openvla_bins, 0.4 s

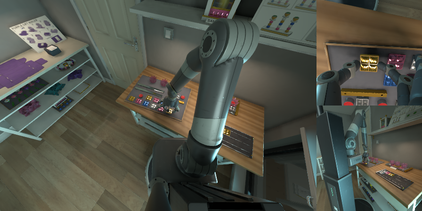R 96 35 890, 0 52 85, -93 -31 19, 42, tips 0 -34 176, 30 113 166, 0 31 178, -30 113 166. Camera 825, 0 -53 -85

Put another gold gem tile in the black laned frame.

181 134 104 128 127 133 45 128 128 128 128 120 133 128 128 128 128 120 133
